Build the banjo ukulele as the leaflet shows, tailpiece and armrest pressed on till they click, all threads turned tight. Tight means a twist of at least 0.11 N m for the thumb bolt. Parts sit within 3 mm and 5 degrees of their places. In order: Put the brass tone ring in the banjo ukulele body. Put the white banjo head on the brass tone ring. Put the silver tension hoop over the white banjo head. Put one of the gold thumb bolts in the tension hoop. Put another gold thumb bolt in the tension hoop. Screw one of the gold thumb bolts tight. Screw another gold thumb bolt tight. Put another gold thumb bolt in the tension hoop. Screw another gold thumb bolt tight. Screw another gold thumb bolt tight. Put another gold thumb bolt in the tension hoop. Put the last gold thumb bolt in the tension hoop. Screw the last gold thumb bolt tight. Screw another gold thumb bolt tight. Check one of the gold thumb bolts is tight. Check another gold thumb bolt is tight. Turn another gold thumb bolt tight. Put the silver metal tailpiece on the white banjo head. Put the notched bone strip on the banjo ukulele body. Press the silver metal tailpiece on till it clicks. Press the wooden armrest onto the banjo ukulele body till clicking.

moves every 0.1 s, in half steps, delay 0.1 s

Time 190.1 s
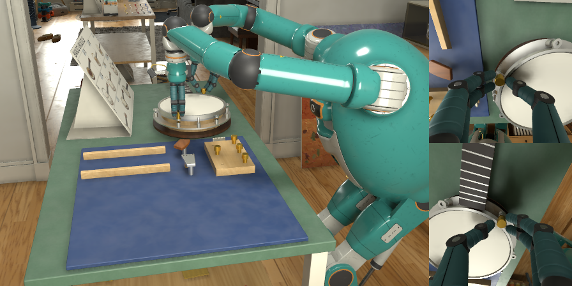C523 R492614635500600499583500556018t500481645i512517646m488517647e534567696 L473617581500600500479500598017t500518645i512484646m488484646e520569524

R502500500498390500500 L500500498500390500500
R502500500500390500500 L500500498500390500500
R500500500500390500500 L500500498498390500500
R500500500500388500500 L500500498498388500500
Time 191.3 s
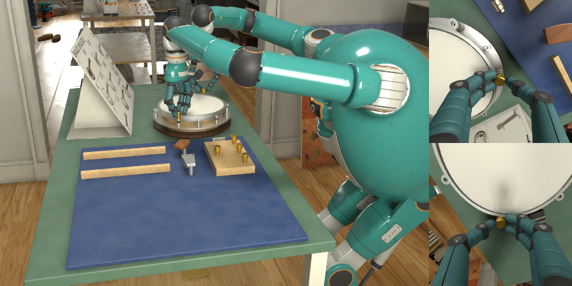C523 R492614636500600499400500504014t500483646i512515646m488514647e533570697 L474616580500600500458500409013t500516646i512486647m488486647e520567523

R498500502500404500500t500508496i500495498m500495497 L502500502500404500500t500489494i500507496m500508496
R498500500500482500500t500517492i500489495m500488495 L502500500500482500500t500480489i500513493m500514493
R500500500500564500500t500524487i500482492m500482492e504492500 L500498500500564500500t500477487i500516492m500516492
R500498500500602500500i500485493m500485493 L500498502502602500500
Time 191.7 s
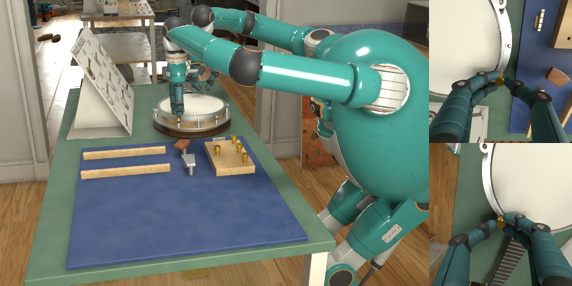C523 R493614636500600499413500451008t500486645i512512645m488510645e533572697 L474617580501600499512499401007t500513644i512490645m488489645e520567523

R500498498500610500500t500524488i500484493m500486494 L500498502502608500500t500477488i500516493m500517493
R498498498500610500500i500484493 L498496502502610500500
R498498498500610502500e502488498 L500496502500610500500
R498498498502608502500 L500496502500610500500
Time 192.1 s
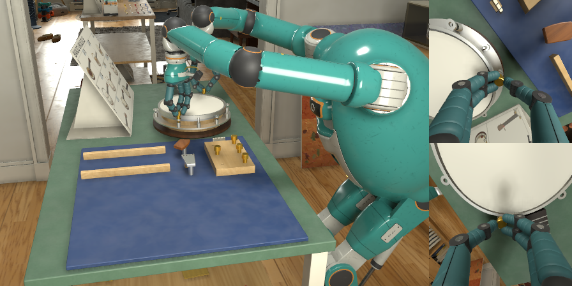C523 R493614636501600499404501527006t500487644i512511645m488508645e533571697 L473617580500600500439500421006t500513644i512490645m488489645e520568523

R498498498500610500500 L500496502500610500500
R498498498500610500500 L498498502500608500500
R498498498500610500500 L500498502500608500500
R498498500500610500500e500488496 L500496502500608500500
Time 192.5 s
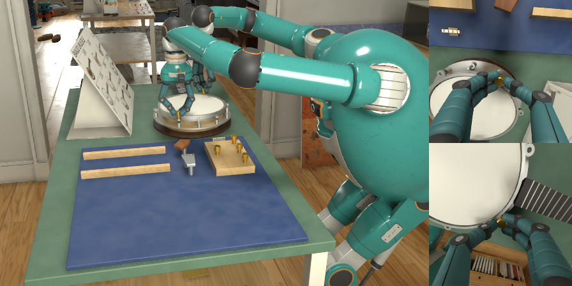C523 R493614636500600499453501588006t500487644i512511645m488509645e533569697 L473617580501600500400500490005t500512644i512490645m488489646e520568524

R498498500500608500500 L500496502500608500500
R498498500502608500500 L500496500500608500500t500483492i500512495m500513494
R498498500502610500500 L500498500502608500500t500485493i500510496m500511495
R498498500500608500500 L500498500502608500500
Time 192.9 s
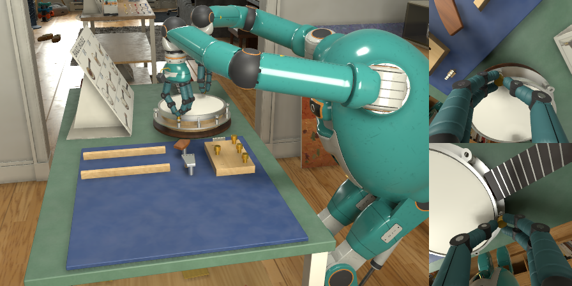C523 R492614635501600499532501595006t500488644i512512645m488509645e533568696 L473617581501600499425501566006t500513644i512490645m488489646e520569524

R498498500500608502500t500522488i500483492m500485493e504486500 L500498500500608500500
R500498502502608500500t500517492i500487495m500488495 L500498500500608500500t500482491i500512495m500513494
R500498502500602500500i500486494 L500498500502602500500t500479490i500514494m500515493
R500498500500564500500t500520489i500485493m500486493 L500498500500564500500t500477488i500516493m500517492
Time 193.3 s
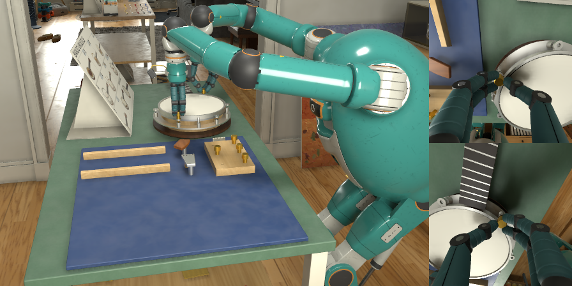C523 R492614635500600499591500542006t500488644i512511645m488509645e534566696 L473617581501600499496501600006t500513644i512490645m488489646e520569524

R502498500500524500500t500522488i500483492m500483492 L500496498500524500500
Ri500484492
hold
hold
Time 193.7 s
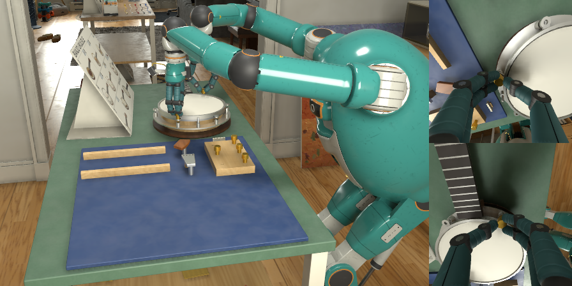C523 R492614636500600499599500515005t500488644i512511645m488510645e534566696 L473617581501600500524500597005t500512644i512491645m488489646e520569524

hold
R500496500t500512495i500492497m500491497 Lt500488495i500508497m500509496
Rt500501500i500499500m500499500 L502494498t500499500i500501500m500501500
R502494500t500498500i500501500m500501500 Lt500501500i500499500m500499500
R502488498t500497500i500503500m500502500 L502488498500498500500t500502500i500497500m500497500
R502464492500494502500t500497499i500503499m500503499 L504464492500492502500t500503499i500496499m500496499
R506442478498482504500t500501499i500499499m500499499 L506442478500480502500t500498499i500501499m500501499
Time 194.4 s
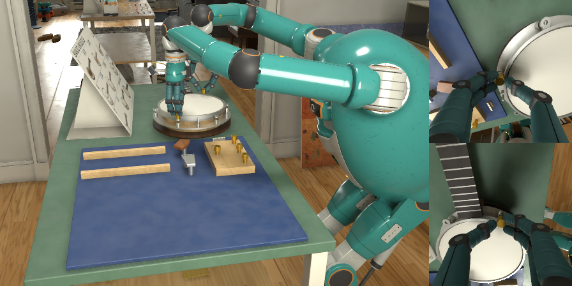C523 R492613635500600499599500514010t500485645i512513646m488512646e534566696 L473616581501600500524500597010t500516645i512488646m488487646e520569524

R516454444496458512500t500496500i500505500m500507500 L514456442500452506500t500504500i500494500m500495500
R526478412496432518500t500495501i500506501m500507501 L520482410500424510500t500504501i500494501m500495501
R530490396498420520500t500494501i500507501m500508501e466494458 L524496392500410510500t500505501i500493501m500494501
R530490394500418522500i500505501 L524496392502408510500t500504501i500495501m500496501
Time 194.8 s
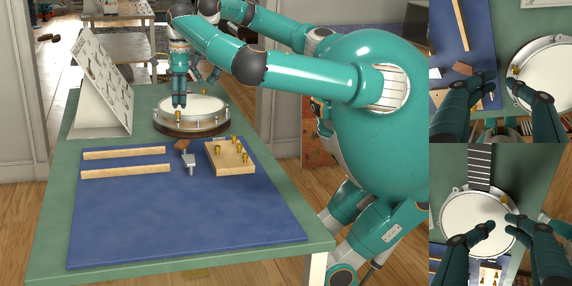C523 R495604624493600496589509544018t500482645i512517646m488517646e530563692 L476607569496600499489500599017t500518645i512484646m488483646e522564511

R530494396504418520500 L526496394504408512500
R530496394506418518500t500498500m500502500 L526496394506408512500
R530498394510418512500i500501500 L524496394510408512500t500501500
R528500394514416508500 L524498394512408512500i500499500m500499500
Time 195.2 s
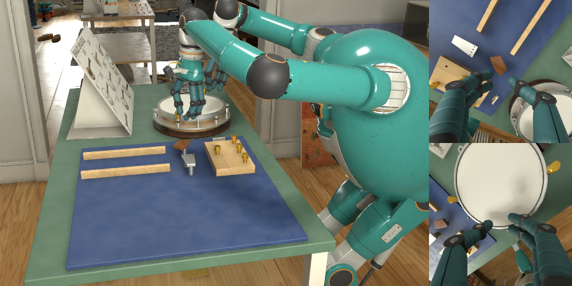C523 R501603601482598490545517588026t500478645i512521647m488521646e521563678 L481606546488599497428493569024t500522646i512480647m488480647e530564487

R528504394518414502500e462498396 L524498394512408512500
R528506396520412496500e470498388 L524496394514408512500
R528510396520412490500e478502382 L524496394516408514500
R526512398518414486500 L524496396516410514500t500501500i500499500m500499500
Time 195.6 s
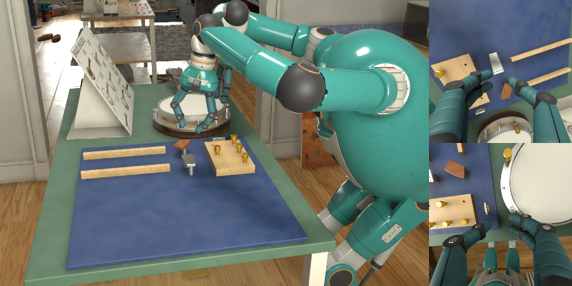C523 R507603578486599492481505598028t500477645i512522646m488522646e512562655 L486605522481598495402481506026t500522646i512479647m488479647e543564468

R524516408514424486500 L524496400518414514500
R520522420508438488500 L522498406518420514500
R516526442504464492500 L518498424514436510500
R510530464500486496500 L514498446512454508500
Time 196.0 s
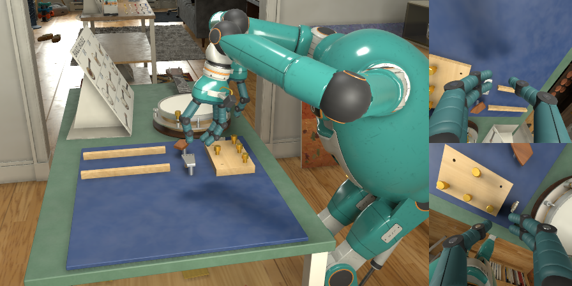C523 R513607557499600499431500573028t500477645i512522646m488522646e511565631 L491605500473596493422475443027t500523646i512478647m488478647e561563455

R504520484 L506498474506476504500
hold
L500500500
L500500500500500500500
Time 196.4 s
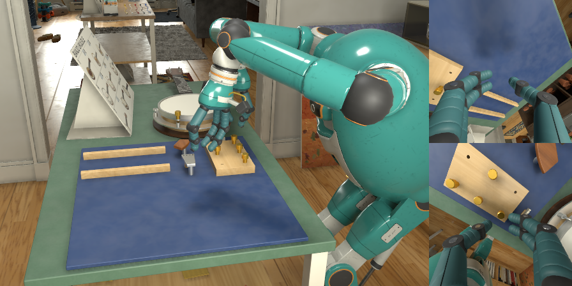C523 R514611552501600499427501568028t500477645i512522646m488522646e511567626 L493604493472596493436476427027t500523646i512478647m488478647e567563452

hold
hold
hold
R502526500t500502500i500499500m500499500
R506552502500500502500t500505499i500496499m500496499
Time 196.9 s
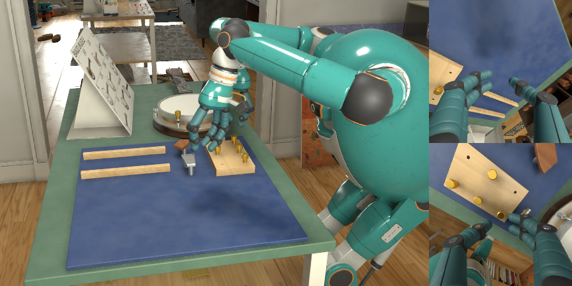C523 R514611552501600499427501568028t500477645i512522646m488522646e511567626 L493604493472596493437476427027t500523646i512478647m488478647e567563452

R504554502t500501500i500499500m500499500
R502542500t500504499i500496499m500496499
R500522500t500502501i500498501m500498501
R500508500t500504501i500496501m500496501
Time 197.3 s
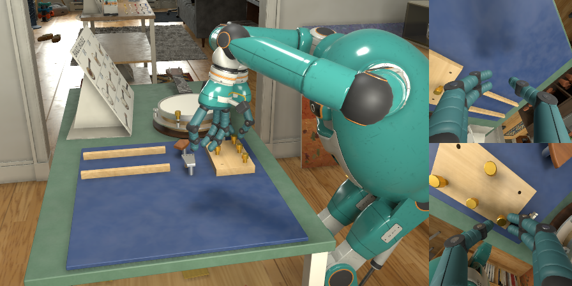C523 R515621553500600499427501568023t500480645i512519646m488520646e510573627 L493604493472596493437476427027t500523646i512478647m488478647e567563452

R500500500t500503501i500496501m500496501
Rt500505500i500495500m500495500
Rt500502499i500498499m500498499
Rt500507497i500495498m500495498
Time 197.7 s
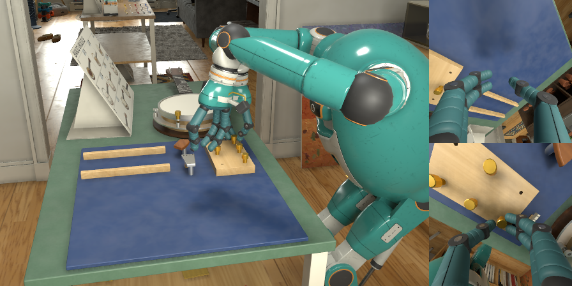C523 R515622553500600499427501568014t500484646i512515647m488515647e510573627 L493604493472596493437476427027t500523646i512478647m488478647e567563452

Rt500511496i500491497m500492497
R500494500t500507498i500494498m500495499
R500470500t500506498i500493498m500495499
R498442502t500507497m500495498
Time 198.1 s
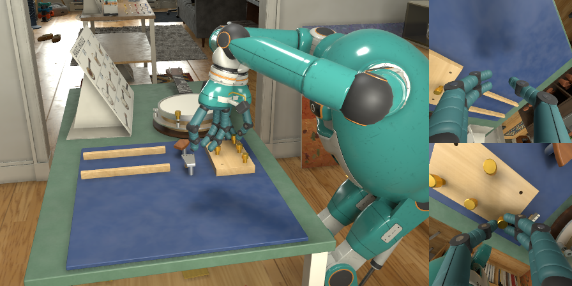C523 R515622553500600499427501568008t500487645i512513646m488513646e510573627 L493604493472596493437476427027t500523646i512478647m488478647e567563452

R496420506500498500500i500492498m500494498
R490412516500494502500e512428514 Le500500500
R472430544498486508500e508436548
R454456572496478512500
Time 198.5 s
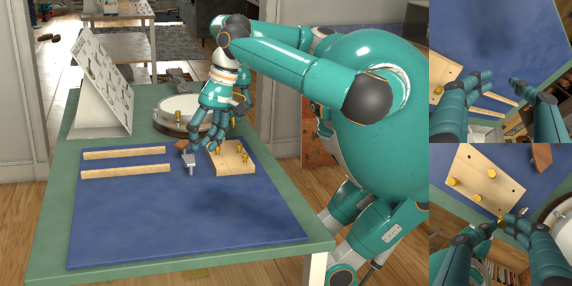C523 R514606554499600498425500567008t500487645i512513647m488512646e511563628 L493604493472596493437476427027t500523646i512478647m488478647e567563452

R444480588496472514500
R442490592496470516500
R442496592498470514500
R442498590500472512500 L504500502
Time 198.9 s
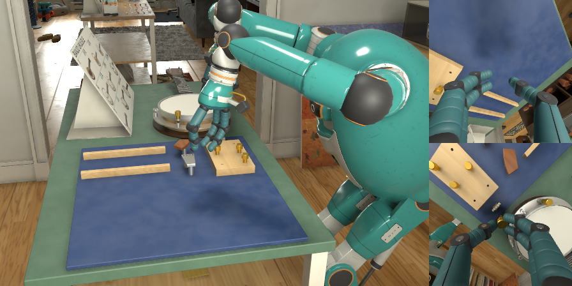C523 R501599575487599493413492549008t500487645i512513647m488512646e512561653 L493604493472596493437476427027t500523646i512478647m488478647e567563452

R442498590502472508500 L520504522502496494500
R440498592504472506500 L538506544506490486500
R440500592506470502500 L552508562508488482500
R440502592508470498500t500508497i500492497 L558510570508486480500
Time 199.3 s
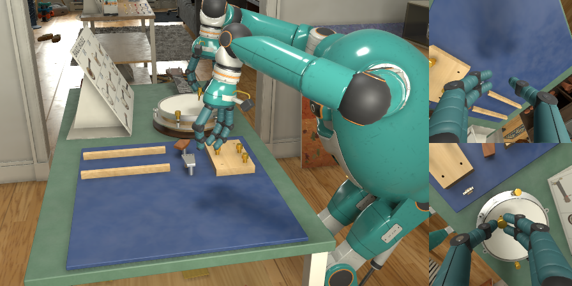C523 R490599592483598491406487532008t500487645i512513647m488512646e515563666 L497605497476597494438480424028t500523646i512478647m488478647e565563452

R440502590510472492500t500509496i500491496m500493497e518502542 L560510574508486478500e470494518
R440502590510472488500t500510496i500490496m500492497 L560510572506486478500
R440504590510470488500t500511496 L556514564506486480500
R440508588510470488500m500492497 L548520556506488484500
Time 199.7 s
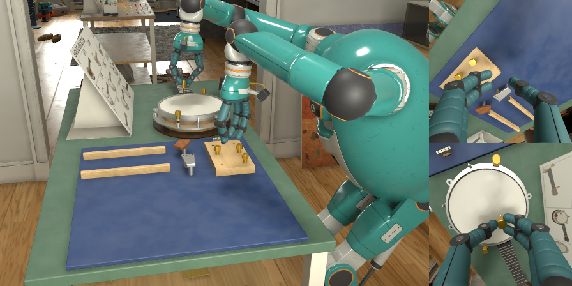C523 R477599612490599494401490510008t500487645i512512647m488512646e519565676 L511607513492600497445493417028t500523646i512478647m488478647e559562456

R450516576508474488500 L532528540504494490500
R462526560506480490500 L518532522502498494500
R478536534504488494500 L508520508
R492540510t500509496i500491496m500493497 L502506502
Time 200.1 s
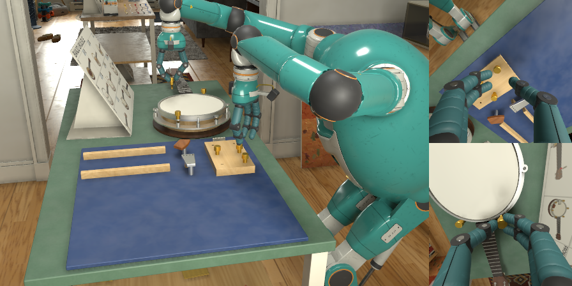C523 R466603629499600498400499490007t500487645i512513647m488511646e519567677 L519613522500600500449500414028t500523646i512478647m488478647e555564458

R500526500
Ri500492497m500494498
hold
hold
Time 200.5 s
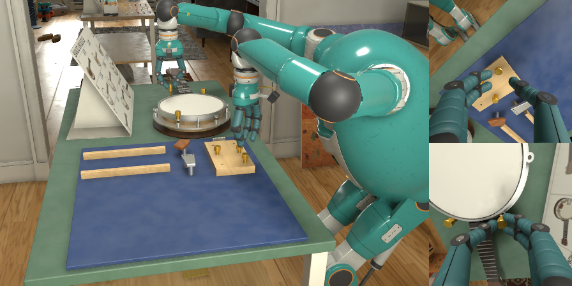C523 R465609631500600499401500488007t500487645i512513646m488511646e519569678 L519613523501600500449500414028t500523646i512478647m488478647e555564458

hold
hold
hold
L500526500t500497499i500502499m500502499
L502550502t500494498i500504499m500505499
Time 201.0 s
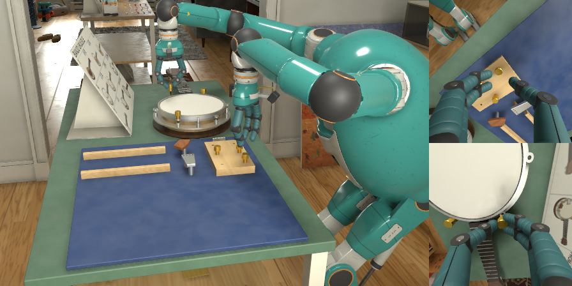C523 R465608631500600499401500488008t500487645i512513647m488512646e519569678 L519613523501600500449500414028t500523646i512478647m488478647e555564458

L502552502t500498500i500501500m500501500
L500540500t500495498i500503499m500503499
L500522500t500497501i500503501m500504501
L500508500
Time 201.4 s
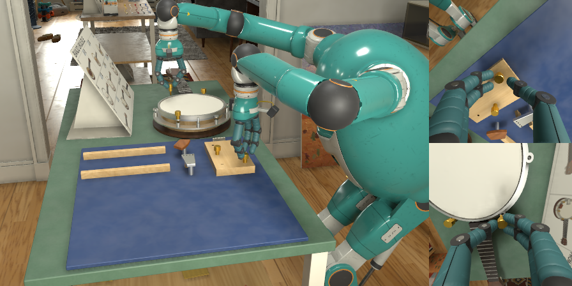C523 R465608631500600499401500488008t500487645i512513647m488512646e519569678 L519623523501600500449500414021t500519645i512480646m488481646e554568457

Lt500498501i500503501
Lt500496500i500505500m500505500
Li500505500
Lt500496499i500504499m500504499
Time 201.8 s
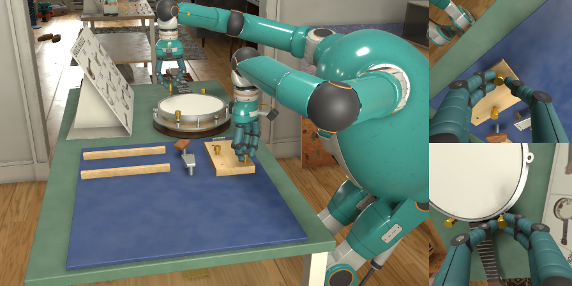C523 R465608631500600499401500488008t500487645i512513647m488512646e519569678 L519624523501600500449500414012t500514645i512485647m488486647e554569457

Lt500492496i500506497m500507497
L500494500t500488495i500509496m500509496
L500470500
L500444500i500509497m500508497
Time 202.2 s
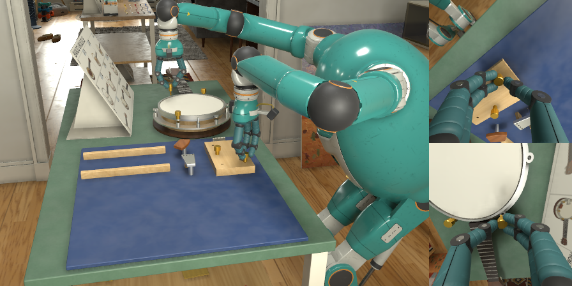C523 R465608631500600499401500488008t500487645i512513647m488512646e519569678 L519623523501600500449500414007t500512644i512486646m488489646e555569457

R500500500 L500422504e502464506
L498414516502500502500i500510496
L488430546504498510500t500492497i500508497m500506498
L480454578506496516500t500494498i500507498m500504499
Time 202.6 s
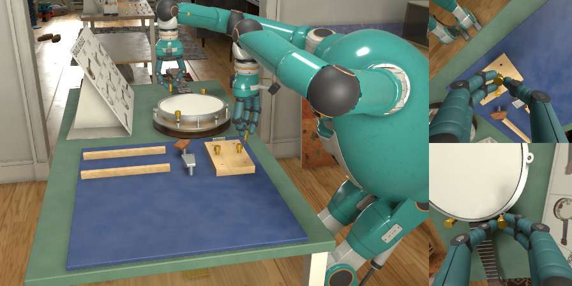C523 R465608631500600499401500488008t500487645i512513647m488512646e519569678 L518606526499600501450500414007t500512644i512486646m488489646e554562459

L476476596506496518500
L474488602506496518500t500493497
L472494602506496514500
L472498602504496506500
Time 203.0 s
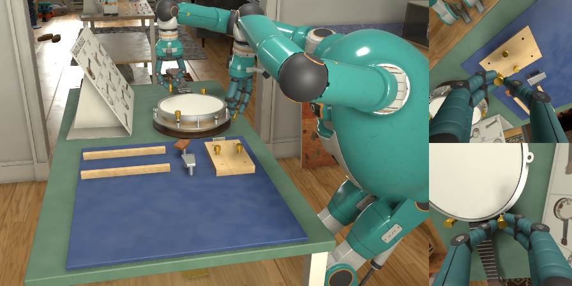C523 R465608631500600499401500488008t500487645i512513647m488512646e519569678 L513601547486599505452498412008t500512645i512486647m488489646e542559471

L472500602502496498500e444486594
L472502602498496492500i500507497m500505498e448488604
Rt500508497m500493497 L472502604496496486500t500492497i500508497m500506498
L472506602496496482500t500490496i500509496m500507497
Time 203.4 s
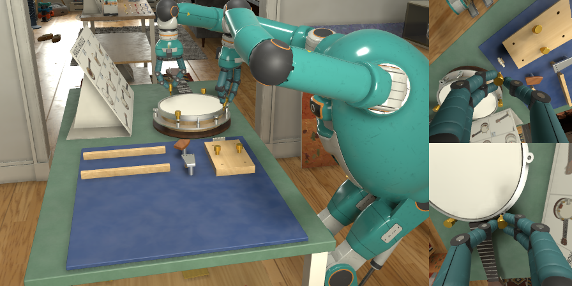C523 R465608631500600499401500488008t500487645i512513647m488512646e519569678 L507602569489599504455499411007t500512645i512486647m488489646e530557492

L476516586496496484500i500510496
Rt500507498i500493497m500494498 L482530564496498488500
Rt500505498i500494497m500496498 L490538534498498494500
Ri500494498 L496538512
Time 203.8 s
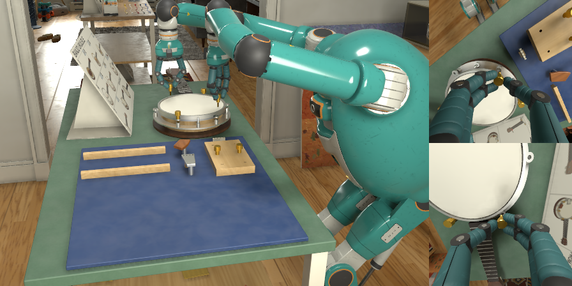C523 R465608631500600499401500488008t500487645i512513646m488511646e519569678 L502606586501600500457500410007t500512645i512487646m488489646e523559514

Ri500495498 L498524500
L500508498
Rt500507497i500494497
Rm500495498
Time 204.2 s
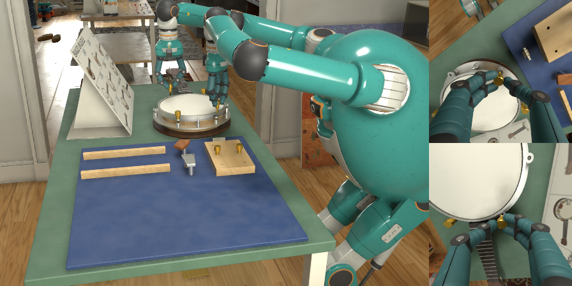C523 R465608631500600499401500488008t500487645i512513646m488511645e519569678 L502611586501600500458500409007t500512645i512487646m488489646e522562515

Ri500493497
Rt500507497i500493498
hold
hold
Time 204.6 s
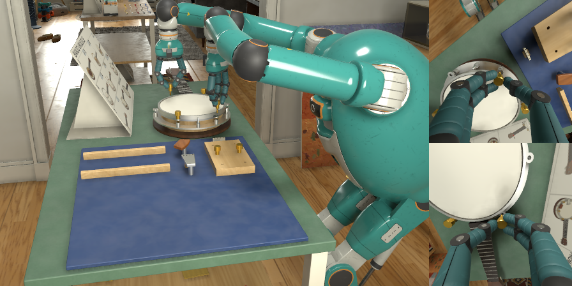C523 R465608631500600499401500488008t500487645i512513646m488512645e519569678 L502611586500600500458500409007t500512645i512487646m488489646e522562515

R498502500 L498502500
R498506500 L496506500
R498510500 L496510500502500498500
R498510500 L496510500
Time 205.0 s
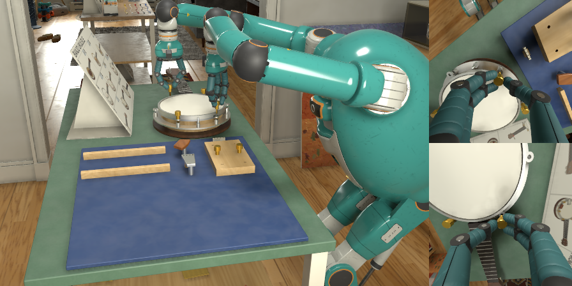C523 R465609631500600499401500488008t500487645i512513646m488512645e519570678 L502612586501600500458501409007t500512645i512487646m488489646e522562515

R500510498 L498510498
R500510498 L500512500
R500510500 L500512500
R500510500 L500510500
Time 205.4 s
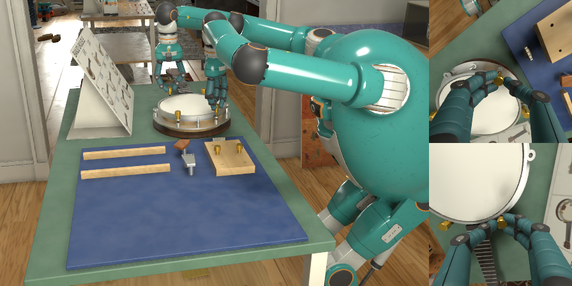C523 R464612630500600499401500488008t500487645i512513646m488512645e519571678 L501614586501600501458502409007t500512645i512487646m488489646e522563514

R500510502 L500510500
R500510500 L500510500
R500506500 L500508500
Rt500508497i500492497m500494498 L500504500
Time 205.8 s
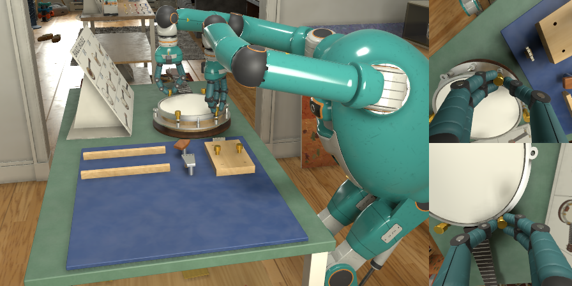C523 R464614630500600499401500488008t500487645i512513646m488511645e519572678 L501616586501600501458502409007t500512645i512487646m488489646e521565514

Rt500509497m500493498
Rt500510496i500490496m500492497 Lt500489495m500506498
Rt500511495
R500502500500524500500 L500502502500524500500
R500502500500568500500 L500502502500570500500
R500502500500600500500 L500502502500600500500
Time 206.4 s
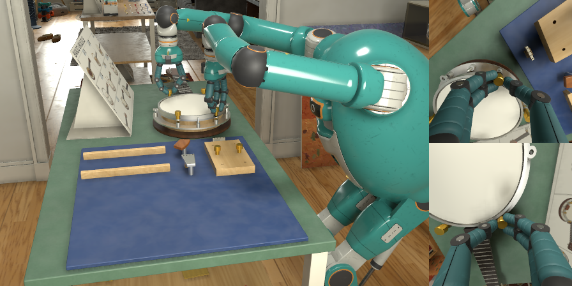C523 R464614630500600499400500495007t500488645i512513646m488511645e519572679 L501616586501600501452502413007t500512645i512487646m488489646e521565514

R500502500500610498500e502490500 L500502502500610500500
R500502500500612498500 L500500502500612500500
R500502500500612500500 L502502502500612500500
R500502500500610500500 L502500502500612500500
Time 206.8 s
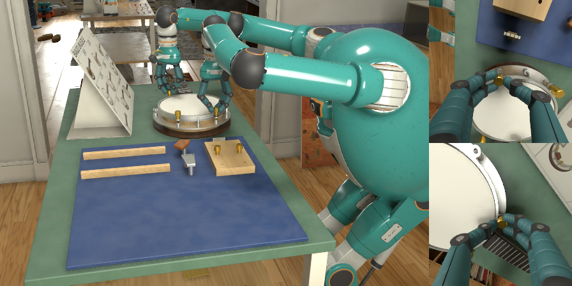C523 R464614630500600498426502568007t500487645i512512646m488511645e519570678 L501616587502600501404502473007t500512645i512487646m488489646e521567515

R500500500500610498500 L502500500500612500500
R500500500500612498500 L502500500500610500500
R500502502500612498500 L502500500500610500500
R500500502500610500500 L502500498500610500500
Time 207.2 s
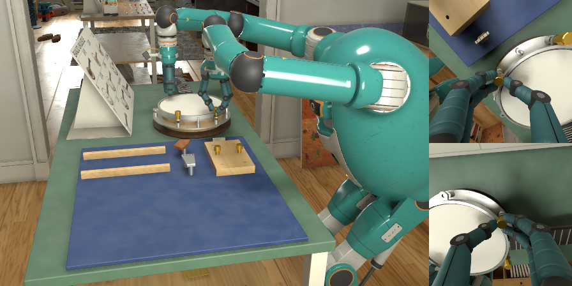C523 R464614630500600497511503599007t500487645i512512646m488510645e519570679 L501616587502600500421501562007t500512645i512487646m488489646e520569516

R500500502500610500500e502490502 L502500498500610500500e500504496
R500500502500612498500 L502500498500612500500
R500500502500612498500 L502500496500612500500e502488494
R500500502500610498500 L500500496500610500500
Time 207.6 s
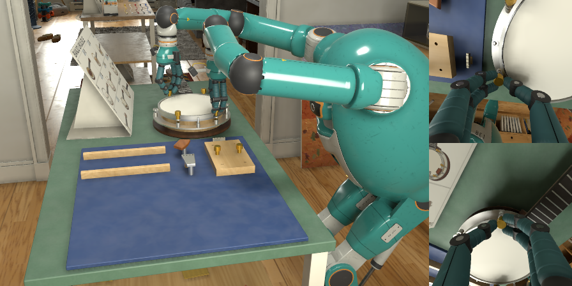C523 R464614630499600497575503567007t500487645i512512646m488510645e520569679 L502616587501600499483501598007t500512645i512487646m488490646e520570517

R500500502500610500500 L500500496500610502500
R500500502500612498500e502490502 L500500496500610502500
R500500502500612498500 L498500496500610500500
R500500502500610500500 L498500496500610500500
